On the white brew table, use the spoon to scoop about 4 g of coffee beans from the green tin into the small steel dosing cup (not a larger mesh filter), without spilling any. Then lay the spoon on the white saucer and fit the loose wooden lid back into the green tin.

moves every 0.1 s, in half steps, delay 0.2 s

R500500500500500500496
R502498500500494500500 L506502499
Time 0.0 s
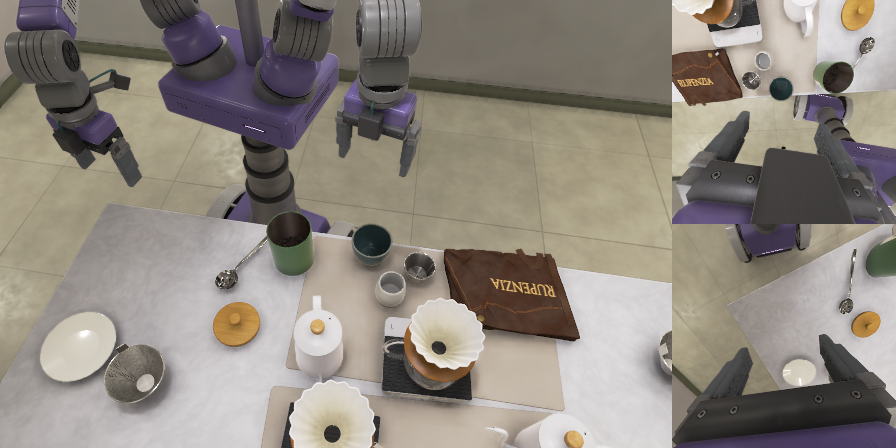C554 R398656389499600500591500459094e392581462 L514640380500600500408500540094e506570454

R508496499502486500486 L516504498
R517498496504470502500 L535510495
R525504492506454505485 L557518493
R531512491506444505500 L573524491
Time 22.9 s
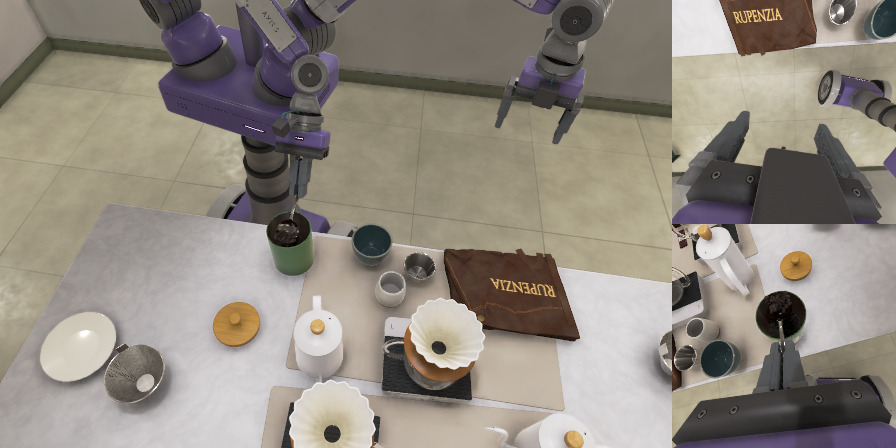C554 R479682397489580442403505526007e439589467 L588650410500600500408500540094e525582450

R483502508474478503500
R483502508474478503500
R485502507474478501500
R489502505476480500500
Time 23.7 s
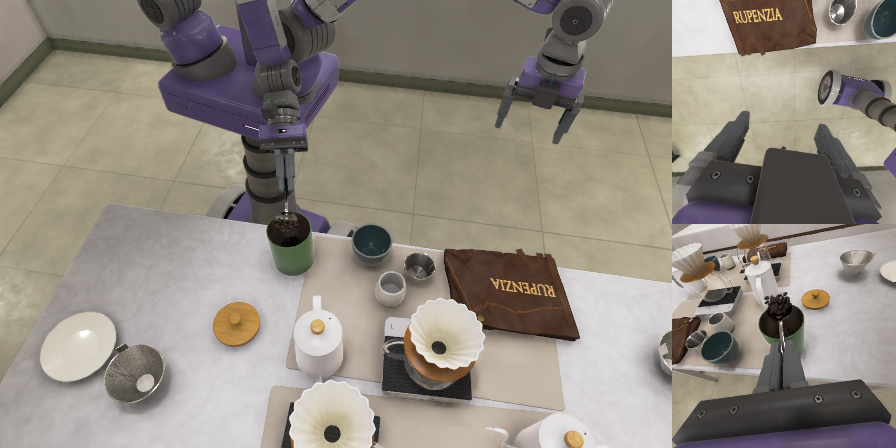C554 R473683401508553416400503492007e445586477 L588650410500600500408500540094e525582450

hold
hold
hold
hold
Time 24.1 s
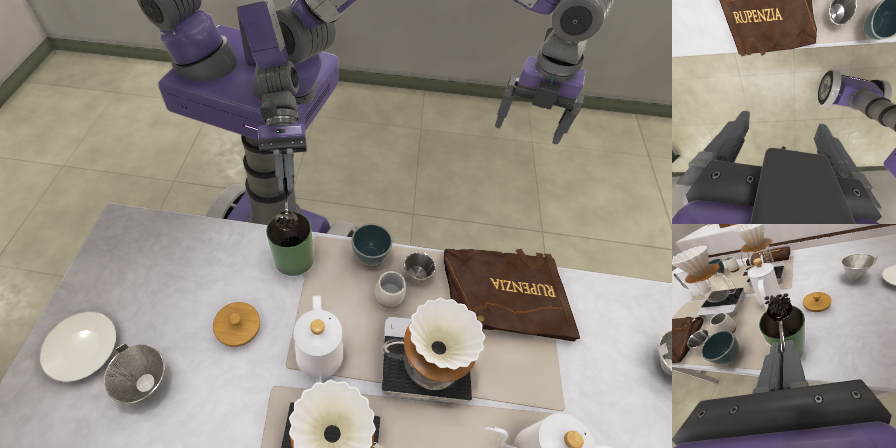C554 R474683401508553415400503492007e446586477 L588650410500600500408500540094e525581450

hold
Re489498491
Re474498475
Re465500465
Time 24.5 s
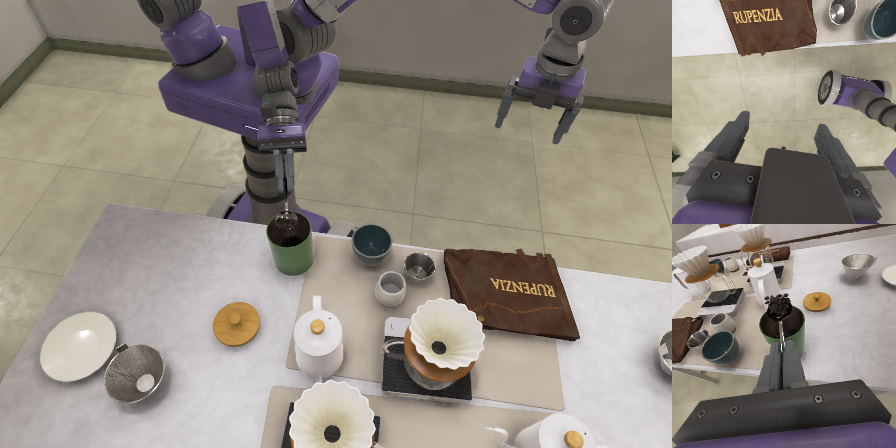C554 R474683401508553415400503492007e445586476 L588650410500600500408500540094e525582450

Re463502462
R502500500500498500500e467504467
R506496499e482502482
R514494497498498500500
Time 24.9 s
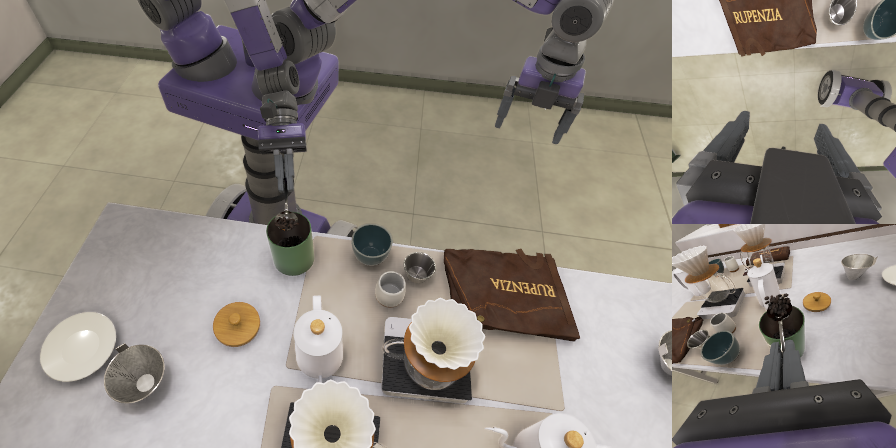C554 R474683401508553415400503492007e438586469 L588650410500600500408500540094e525582450

R528492497496496500500
R543494494494494499500
R555496489492492499500
R563502488492490499500
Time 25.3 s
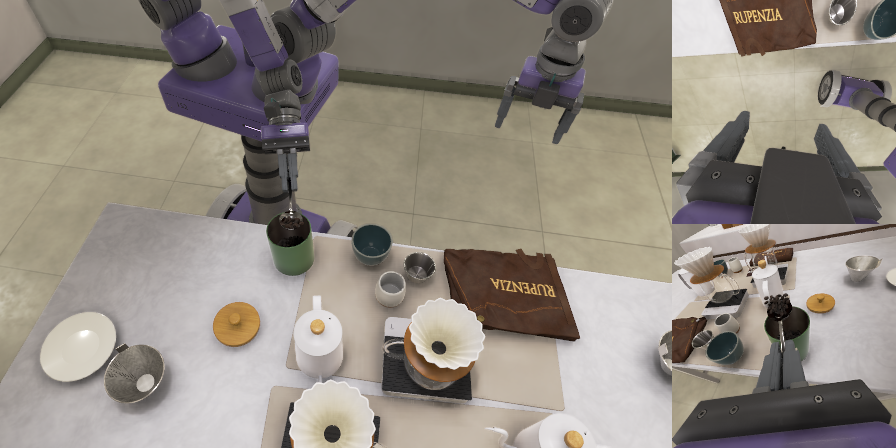C554 R478682400511551415401503490007e439588468 L588650410500600500408500540094e525582450

R569506491494490499500e525530488
R571508491496490500500e516534479
R569510489496490500500e512536475
R567514488498490500500e518536482
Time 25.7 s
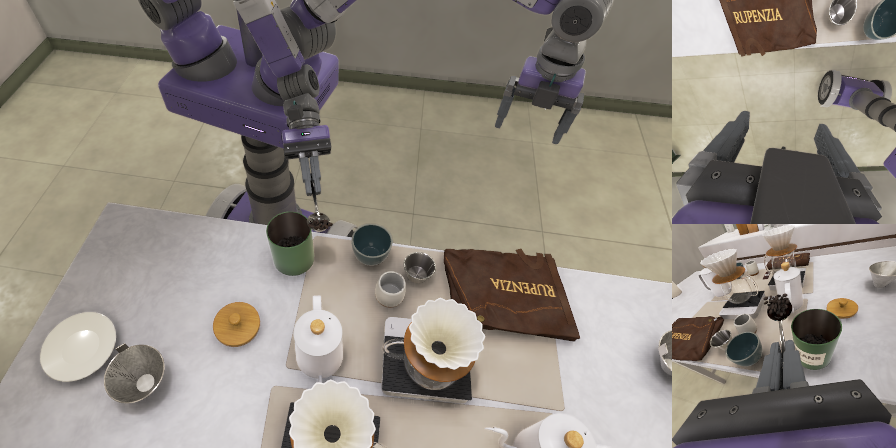C554 R492683398517547413402503483007e444594466 L588650410500600500408500540094e525582450

R567514490500490500500
R569516493502490500500
R569518493504490500500
R567520490506490503500
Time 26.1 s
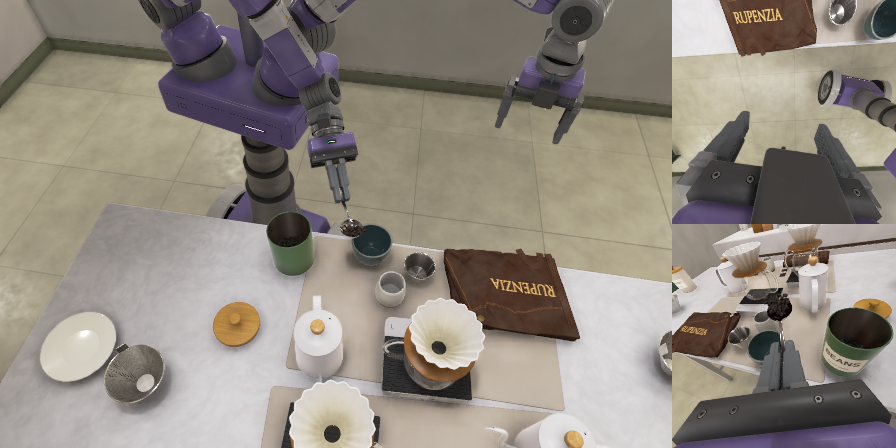C554 R506686396523546414403502476007e449602464 L588650410500600500408500540094e525581450

R567520490506490503500
R567520492508490501500
R567520492510490501500
R561522494510490503500
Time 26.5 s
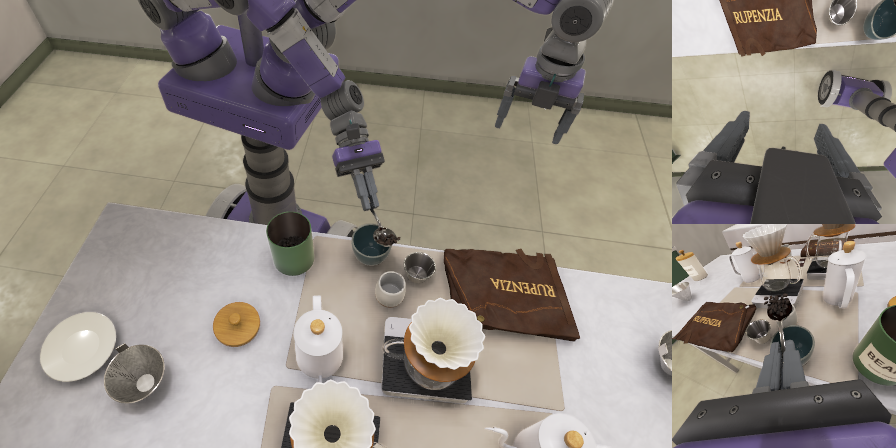C554 R521690394527550418405502469007e455610463 L588650410500600500408500540094e525581450

R547526496508492501500
R530528497506494501500e505540486
R516522498e501530488
R508514499
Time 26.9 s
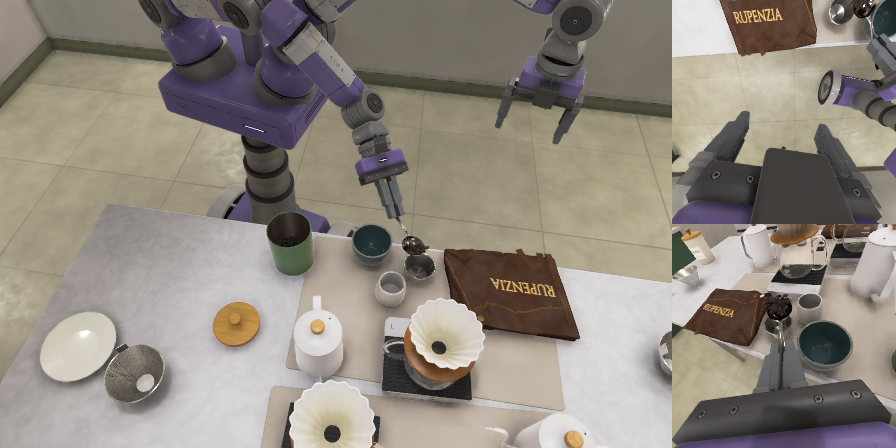C554 R533695392532556424407503464007e458620462 L588650410500600500408500540094e525581450

hold
R502500500
hold
hold
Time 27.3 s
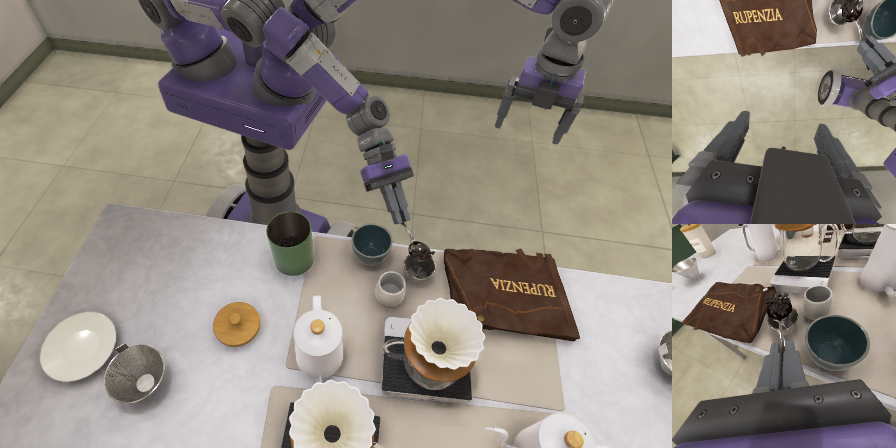C554 R534698392532557424407503463007e459622461 L588650410500600500408500540094e525582450

R502500504505502494500
R505498509511504489500
R506498505520504480500
R504498500527504472500
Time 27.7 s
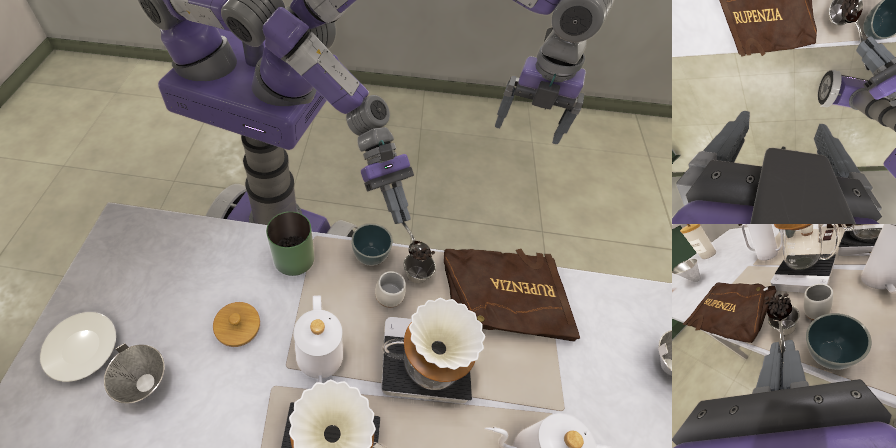C554 R535698393533559426407508465007e458621461 L588650410500600500408500540094e525582450

R502496498529504469500
R504494498529504469500
R506494499529506469500
R506494499527508468500
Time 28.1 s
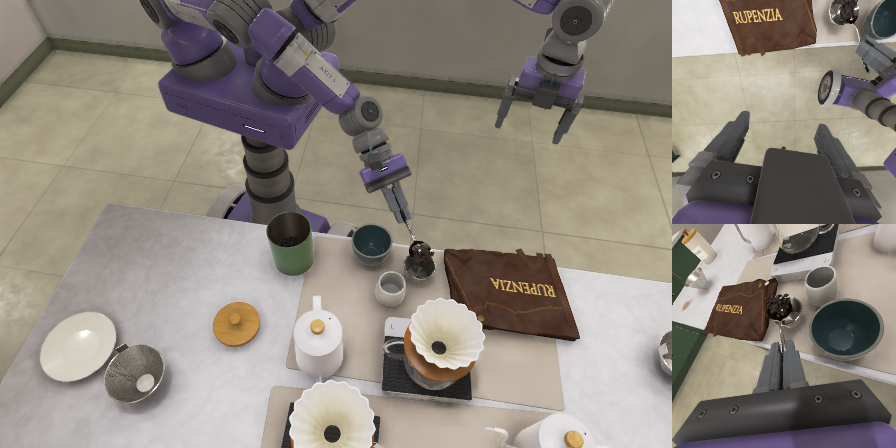C554 R536697393544564438410535472007e452619455 L588650410500600500408500540094e525582450

R504494498527508470500
R502492496525508470500
R502492496523508472500e466512473
R502494496523508474500
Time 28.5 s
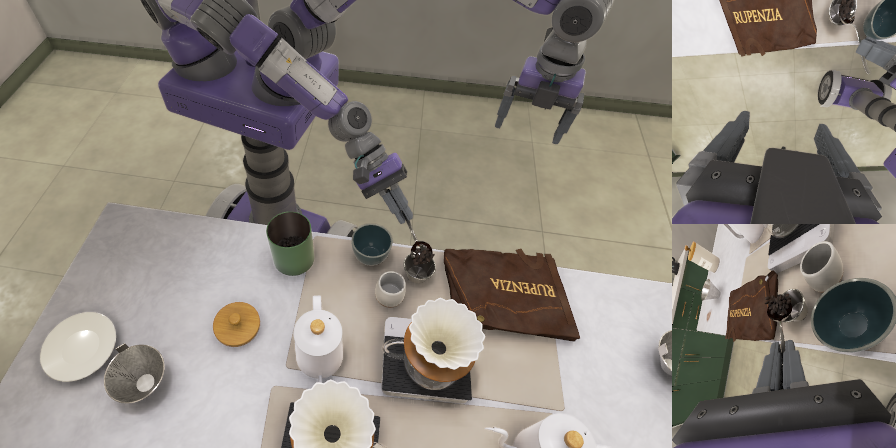C554 R536696393554565447418555485007e447620451 L588650410500600500408500540094e525582450

R502496496521510474500
R500494496519510474500
R500496498518510476500
R500496496518510476500
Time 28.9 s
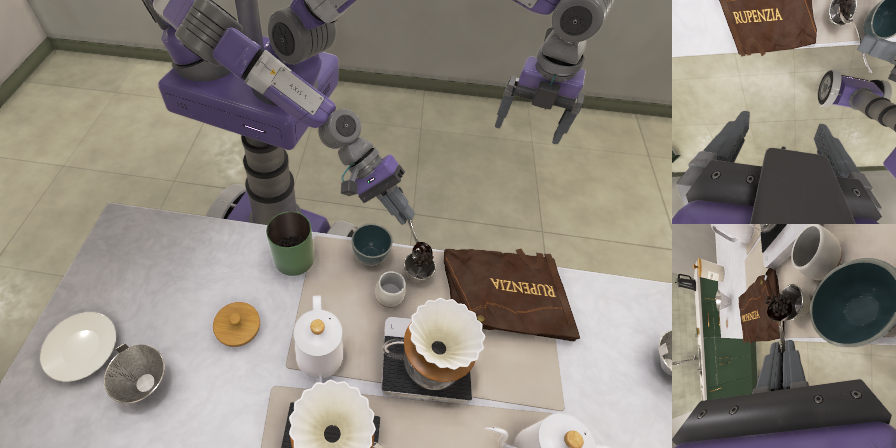C554 R537694392564561453432573502007e438624445 L588650410500600500408500540094e525582450

R502496496518512476500
R501494494518512476500
R500492496519514474500
R498492496521516474500
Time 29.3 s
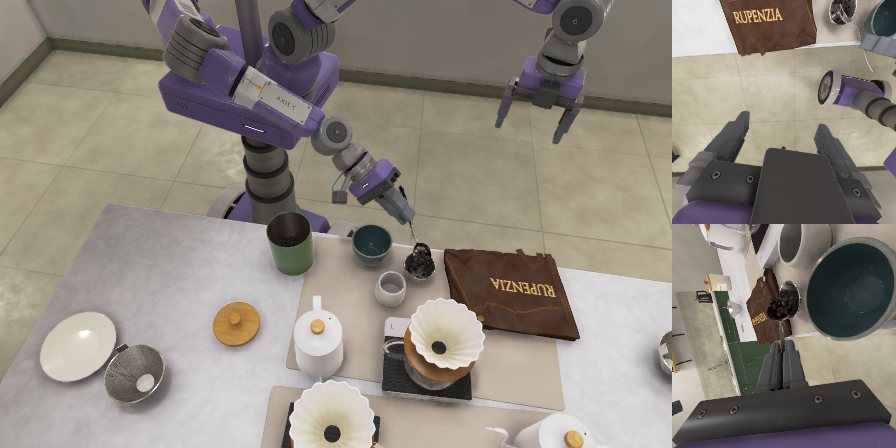C554 R537693391571555456447583519007e431631440 L588650410500600500408500540094e525582450

R500492496523516472500
R501490494525518472500
R501490494527518472500
R499490494527520472500
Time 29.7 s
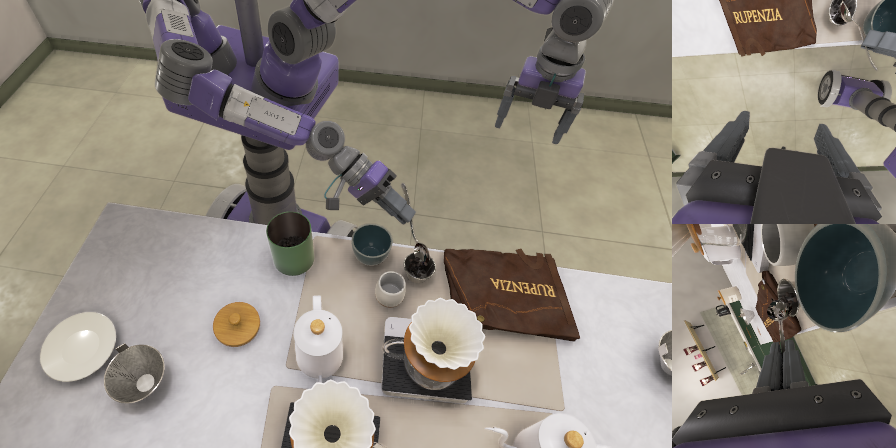C554 R537692390576548456468586539007e424641437 L588650410500600500408500540094e525582450

R499490494527522474500
R501488494527522474500
R501486494524522476500
R501486494526524478500
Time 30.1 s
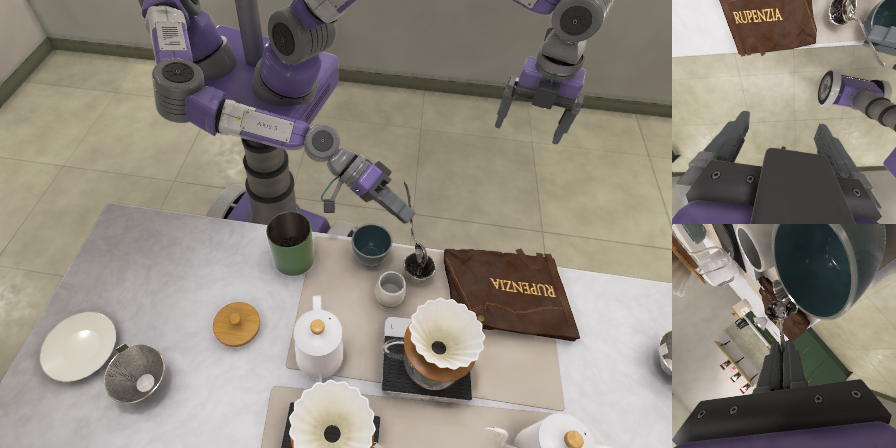C554 R537689389577542453492580559007e420650436 L588650410500600500408500540094e525582450

R501484494526526478500e504510502
R501486494526526478500e508492501
R501488494520520484500e506486501
R500490496515514489500e504484500
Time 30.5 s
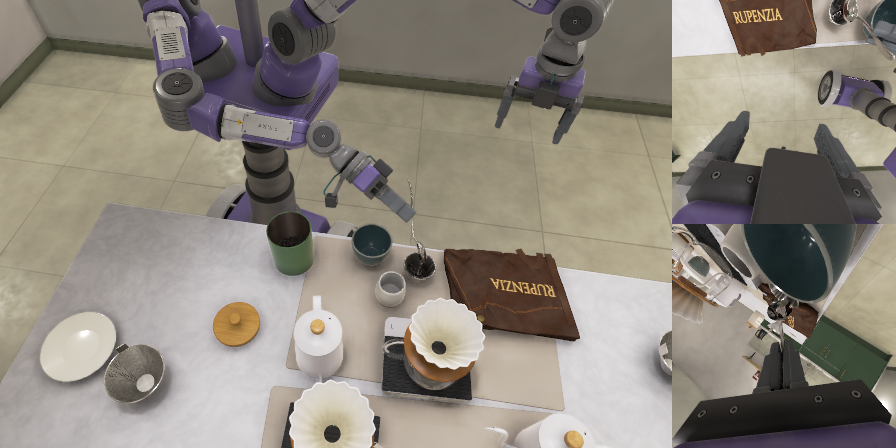C554 R537686387574540446517566573007e421653436 L588650410500600500408500540094e525582450

R500496498509508495500e504490500
R500498500
hold
hold
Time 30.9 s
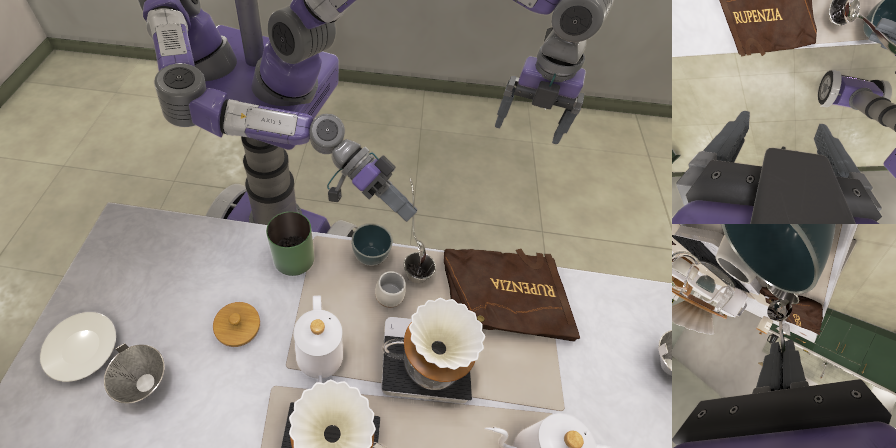C554 R537685387573540444525560576007e422651436 L588650410500600500408500540094e525581450

hold
R490486497500500502500
R477472492501500508500
R455452484500500516500
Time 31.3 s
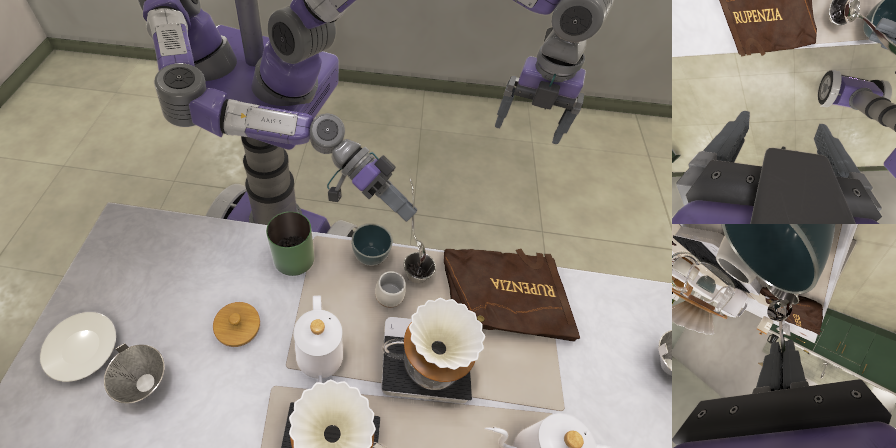C554 R536684386572541444525560576007e421650436 L588650410500600500408500540094e525581450

R438440480502500522500
R420438474501500528500
R412444471503498530500e455410504
R408446471503498532500e457424508
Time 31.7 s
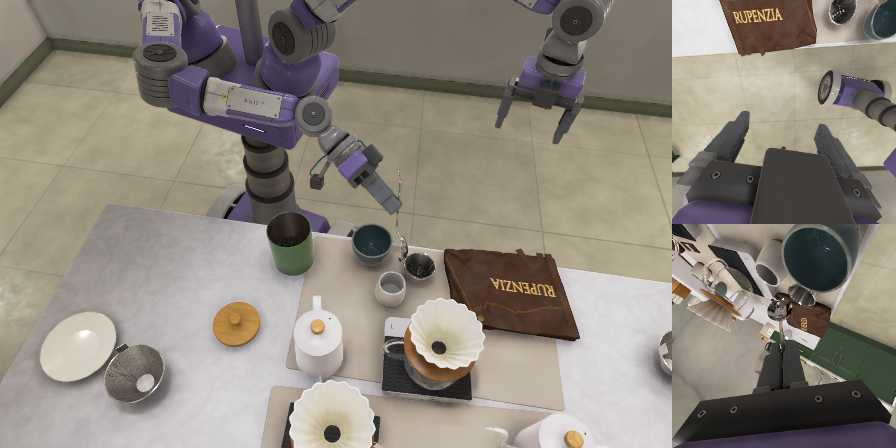C554 R526674383567550444517562576007e416638435 L588650410500600500408500540094e525581450

R407448469503500534500e461436512
R405454469503500534500e469448511
R401462468503500534500e467460511
R397480466503498536500e469472509
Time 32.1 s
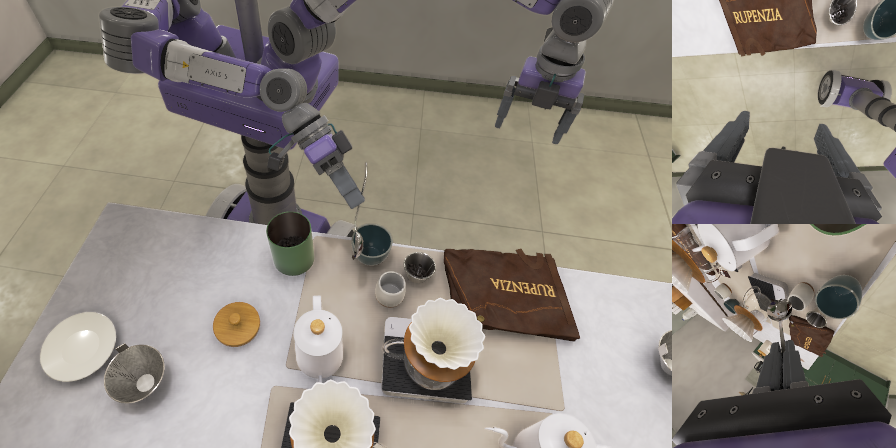C554 R506663376553565445502563577007e407621436 L588650410500600500408500540094e525582450

R393498464502498538500e475482506
R393518464502500538500e478490504
R395530466503500536500e480496502
R393536466503500536500e482502500
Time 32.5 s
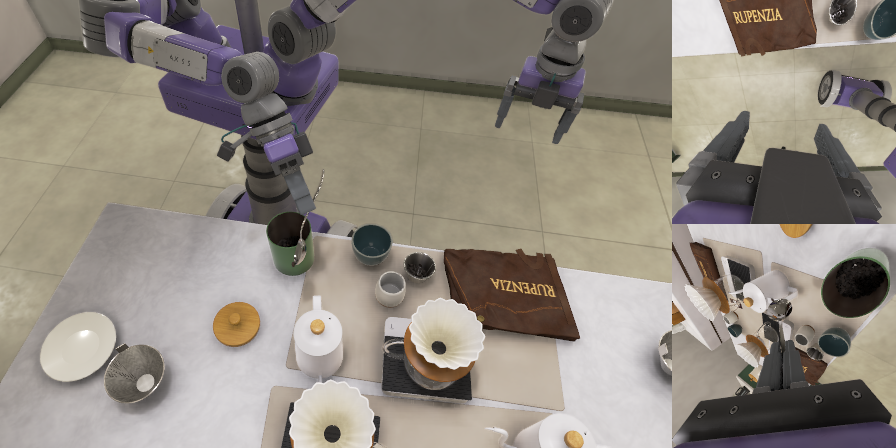C554 R481660368531579447482559579007e399614438 L588650410500600500408500540094e525581450

R393536466503500536500e484504498
R395534466500500538500e486506499
R395534466500500538500
R395534468503500536500
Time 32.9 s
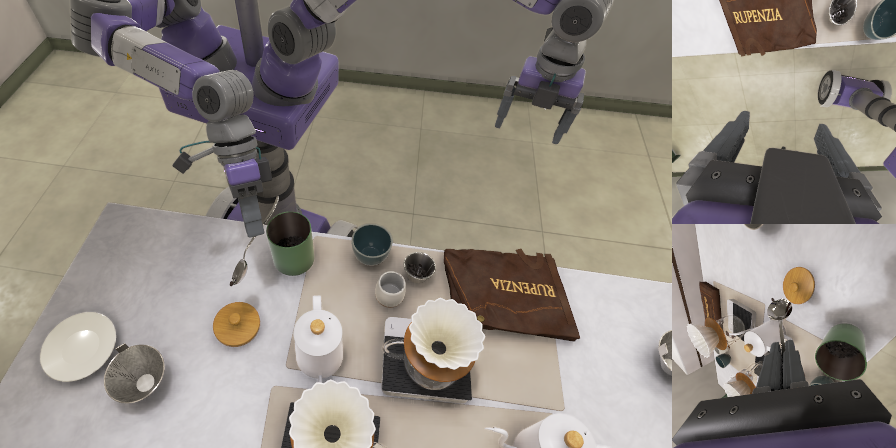C554 R458668361508585448467551579007e395614438 L588650410500600500408500540094e525581450

R393532466503500536500
R393532466501500536500
R395532466501500536500
R397532466503500536500e499526492
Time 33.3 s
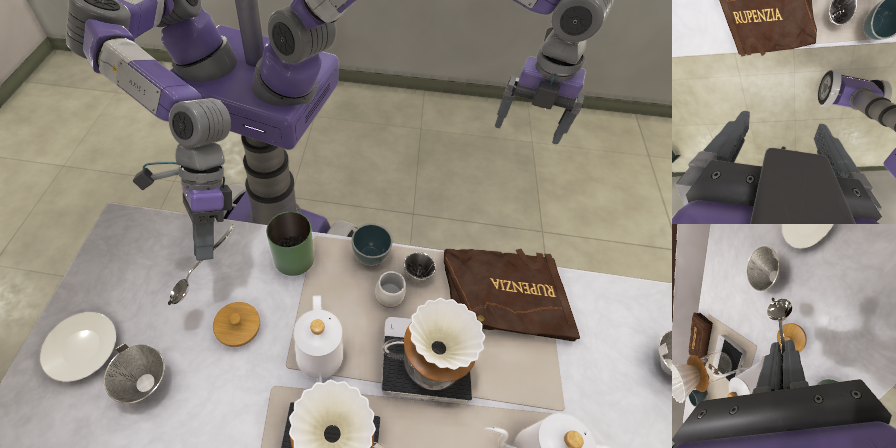C554 R435675353485585450454539580007e393616438 L588650410500600500408500540094e525582450

R397536466503500536500e501532490
R399544468501500536500e501536490
R405548469501500534500
R412556471501500532500
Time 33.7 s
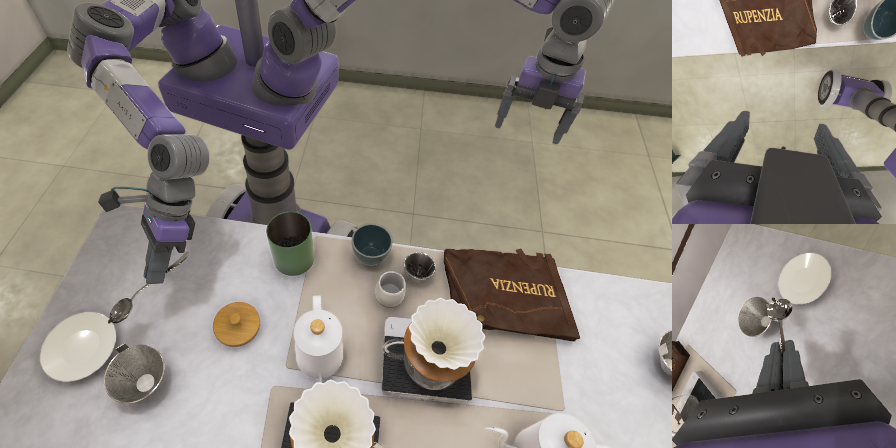C554 R413683346463579451446524580007e393623436 L588650410500600500408500540094e525582450

R416562472501498530500
R418566474501498528500
R424560475500500526500
R444546481500500520500
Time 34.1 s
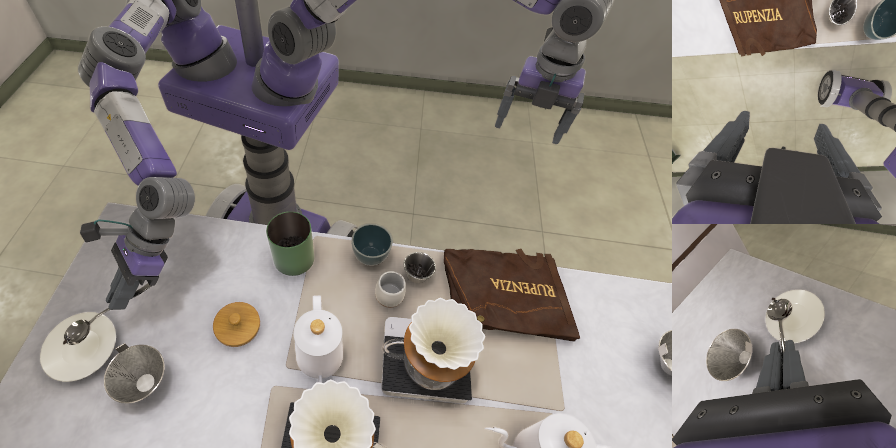C554 R396695341448570452441512580007e395631434 L588650410500600500408500540094e525582450

R465530487499500514500
R482514494499500508500
hold
hold
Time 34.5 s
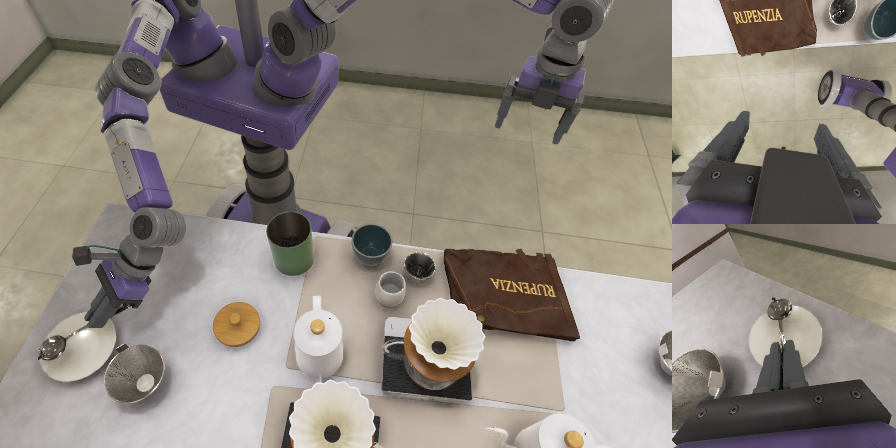C554 R385704337439563452440503580007e399644433 L588650410500600500408500540094e525582450

hold
hold
hold
R502510500498500498500
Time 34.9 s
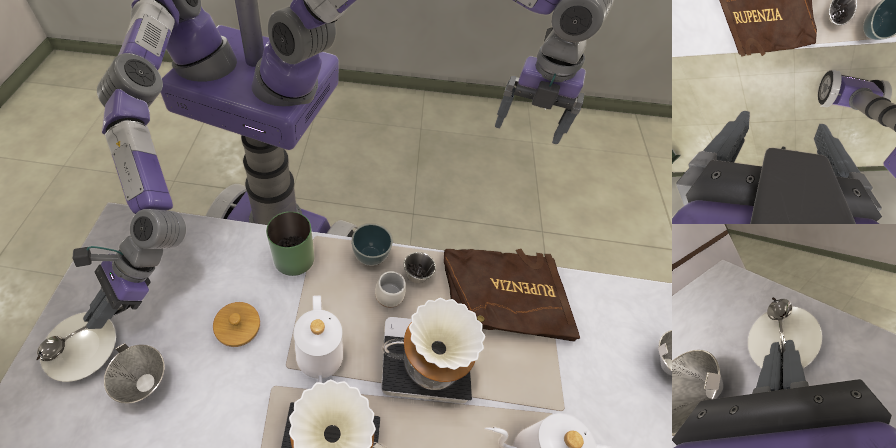C554 R385704337439563452440503580007e399644433 L588650410500600500408500540094e525582450

R506520501496500498500
R506524501
R504522500498500498500
R502516500
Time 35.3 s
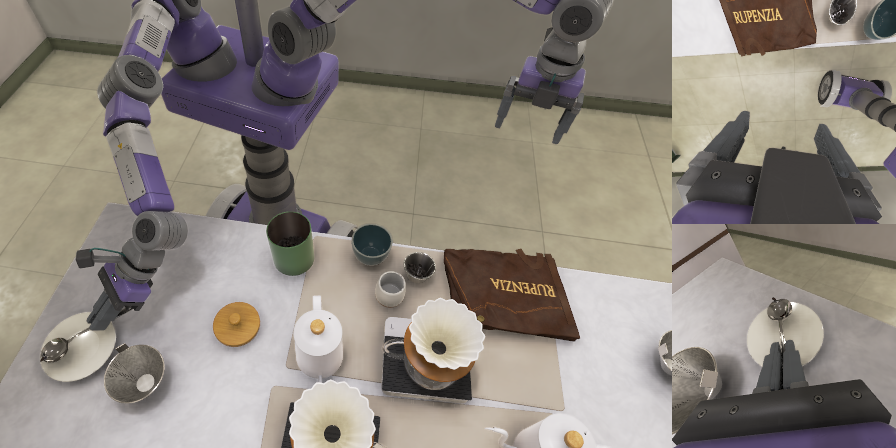C554 R386707337439563451440505580007e399645433 L588650410500600500408500540094e525582450

R500512502
R500506500
hold
hold
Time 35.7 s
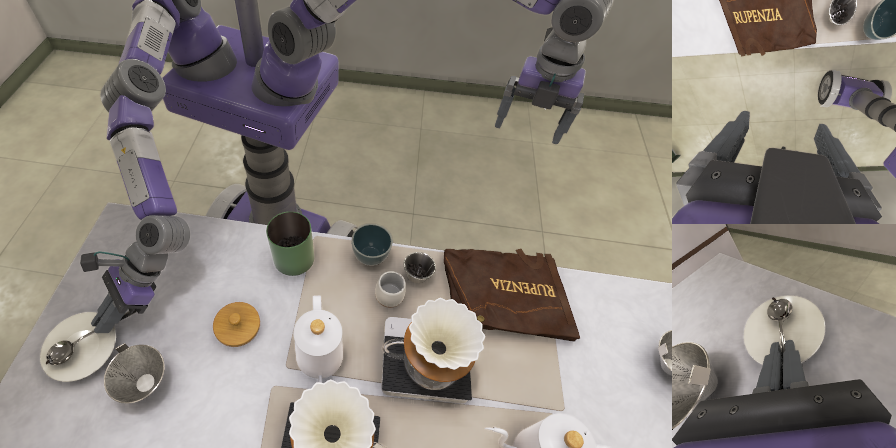C554 R386710337440563451440506580007e399647433 L588650410500600500408500540094e525582450

hold
R500500500500500500521
hold
hold
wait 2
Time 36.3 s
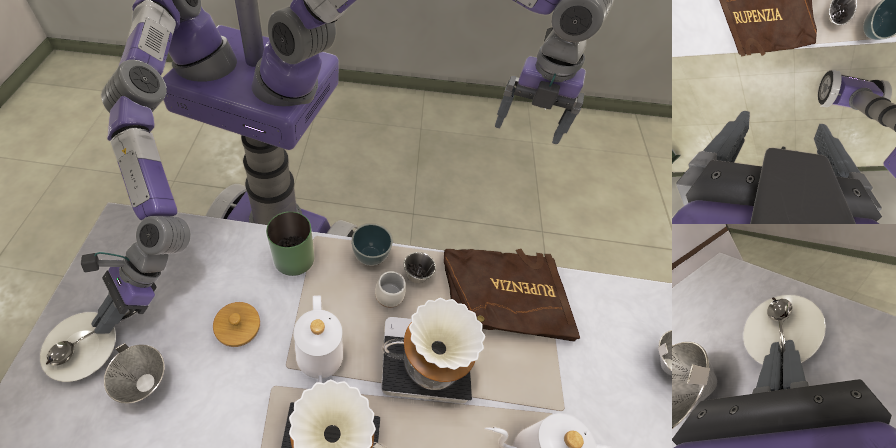C554 R386710337440563451440506580010e400647433 L588650410500600500408500540094e525582450

hold
hold
hold
hold
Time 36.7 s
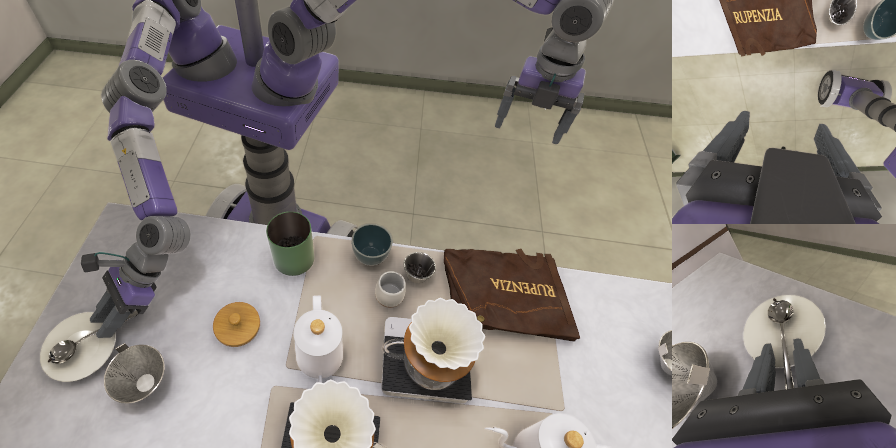C554 R386710337440563451440506580028e400647433 L588650410500600500408500540094e525582450

R500486500
R502470500500500500503
R514448501502494498500e478456500
R530436501504486496509e472444501
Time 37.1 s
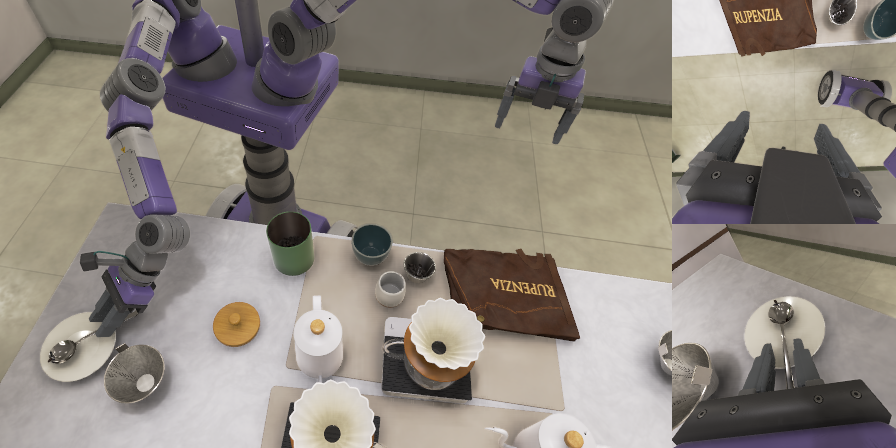C554 R386708337440563451440506580028e399646433 L588650410500600500408500540094e525582450

R554432499507474495500
R580442500511462491513
R602468500515452491500
R614496501517446492505
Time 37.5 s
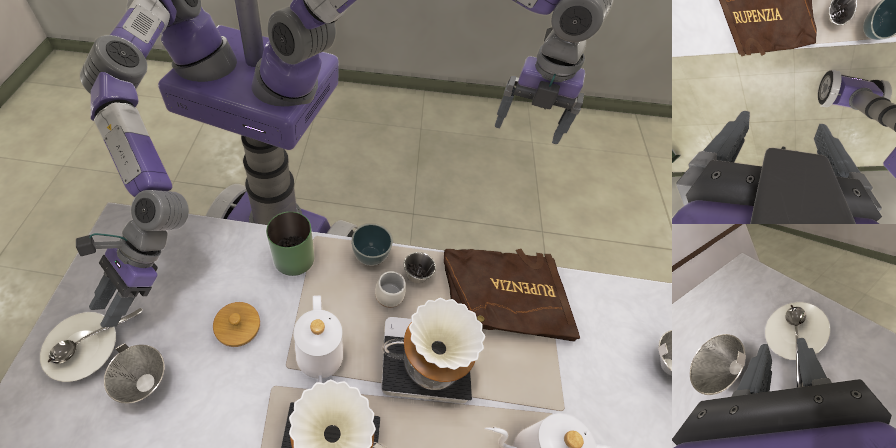C554 R397693337452568444427505568044e393631434 L588650410500600500408500540094e525582450

R620514504519444492500
R618516503519444494503e515514495
R618518505518444496500e525526492
R614520507520446498500e541532494
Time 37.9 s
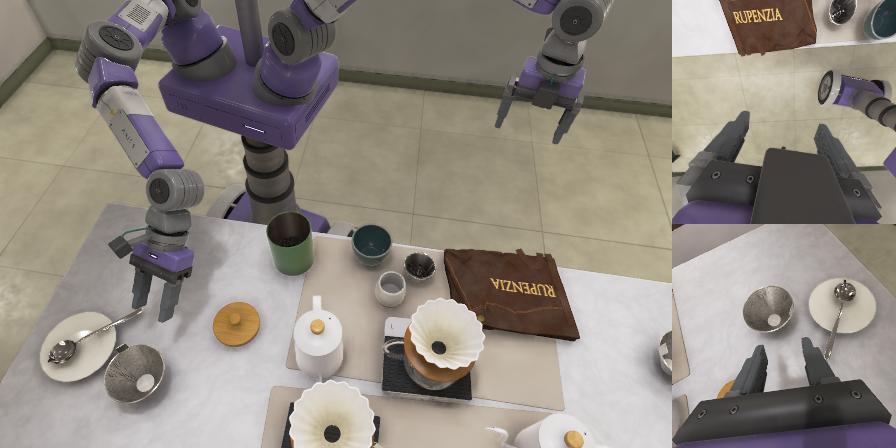C554 R419694338476576440408502539052e394628435 L588650410500600500408500540094e525582450

R610528507518448500500e553542495
R596534507516454502500
R564534506510468501500
R534528503506482501500
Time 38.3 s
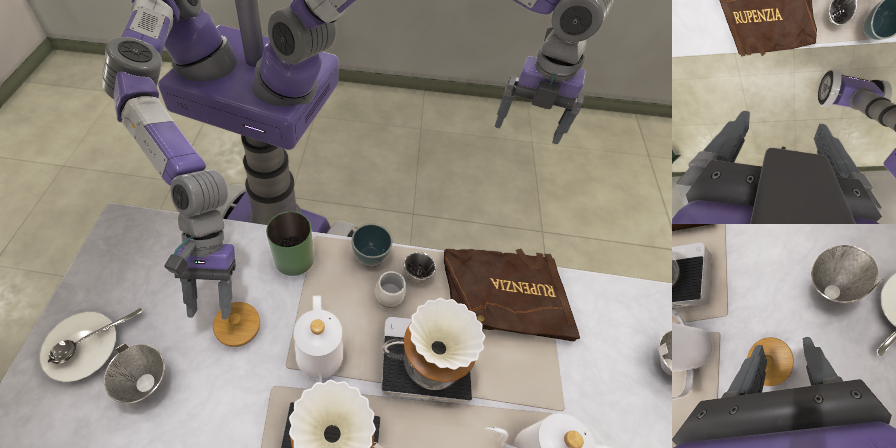C554 R445700340501585448400500498052e406638433 L588650410500600500408500540094e525581450

R512516499502492500500
hold
hold
hold
